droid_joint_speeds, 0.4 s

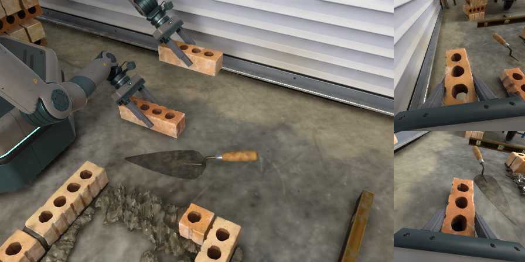R joints 24 5 -67 74 -20 -95 -72, 562 -96 31, 51 -51 -69, -70 -71 0, 69. L joints 66 27 -105 75 41 -14 -141, 758 48 163, 53 -53 -66, -71 -70 0, 69. Torso joints 167. Camera 423 -967 830, 23 67 -71, 95 -32 0

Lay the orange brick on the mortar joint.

[-0.04, 0.26, 0.04, 0.56, 0.04, -0.27, -0.15, 0.54, -0.35, 0.01, 0.39, 0.28, -0.51, -0.36, 0.17, 0.54, 0.001]
